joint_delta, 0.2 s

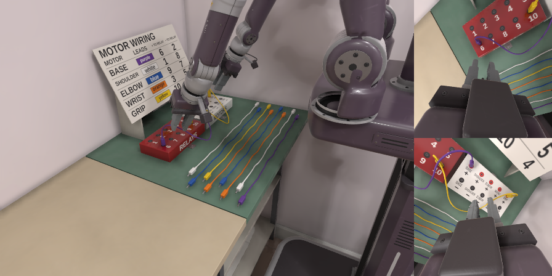R joints -7 20 49 84 -44 -3 3, 537 -120 141, 48 10 -87, 68 -67 30, 22. L joints 5 9 59 89 -51 -7 6, 490 204 139, 47 -6 -88, -60 -75 -27, 24. Torso joints 782. Base. Camera 17 814 565, 45 -72 -53, -86 -50 -4

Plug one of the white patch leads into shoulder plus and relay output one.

R487508456523451625462505 L442540420525471637471502 B500500500
